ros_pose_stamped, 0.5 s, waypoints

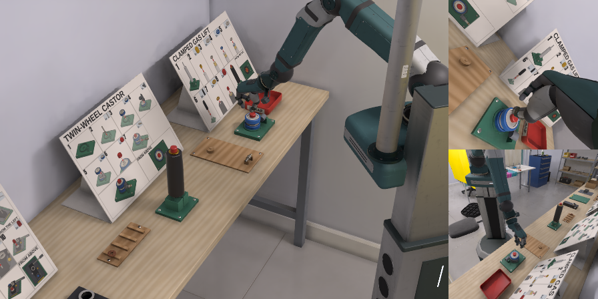R 609 325 115, 21 -7 -98, 73 67 11, 8, tips 16 31 123, 16 64 124, 6 43 73. Base. Camera -1291 923 1374, 78 -21 -59, -27 -96 -1
pose: {position: {x: 0.6095, y: 0.3247, z: 0.1150}, orientation: {x: 0.404, y: 0.908, z: 0.013, w: 0.111}}
gripper: {position: 0.0082}
thumb: {thumb_x: 0.0158, thumb_y: 0.0306, thumb_z: 0.1234}
index: {index_x: 0.0160, index_y: 0.0641, index_z: 0.1240}
middle: {middle_x: 0.0061, middle_y: 0.0435, middle_z: 0.0735}
base: {forward: 0.0000, left: 0.0000, turn_left: 0.000}

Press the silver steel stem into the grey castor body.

pose: {position: {x: 0.4899, y: 0.3563, z: 0.0976}, orientation: {x: 0.379, y: 0.917, z: 0.079, w: 0.098}}
gripper: {position: 0.0128}
thumb: {thumb_x: 0.0146, thumb_y: 0.0270, thumb_z: 0.1248}
index: {index_x: 0.0150, index_y: 0.0671, index_z: 0.1257}
middle: {middle_x: 0.0062, middle_y: 0.0435, middle_z: 0.0730}
